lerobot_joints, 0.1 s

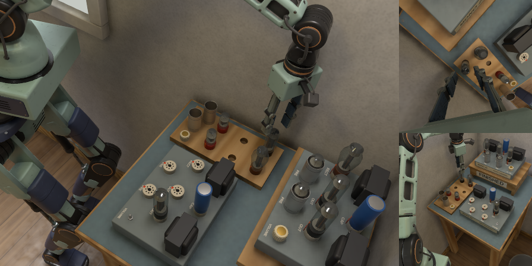R joints -19 56 -32 64 28 67 38, 665 38 143, 1 0 -100, -76 -65 -1, 49. Torso joints 374. Base. Camera 545 -605 833, -7 63 -78, 97 21 8
{"j1.pos": -19.4, "j2.pos": 55.5, "j3.pos": -31.6, "j4.pos": 63.9, "j5.pos": 28.1, "j6.pos": 67.2, "j7.pos": 38.1, "grip.pos": 36, "t1.pos": 374.0, "forward.pos": 0.0, "left.pos": 0.0, "turn_left.pos": 0.0}

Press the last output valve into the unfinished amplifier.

{"j1.pos": -19.2, "j2.pos": 56.9, "j3.pos": -31.0, "j4.pos": 64.6, "j5.pos": 28.6, "j6.pos": 65.1, "j7.pos": 38.3, "grip.pos": 36, "t1.pos": 373.9, "forward.pos": -0.1, "left.pos": -0.2, "turn_left.pos": 0.0}
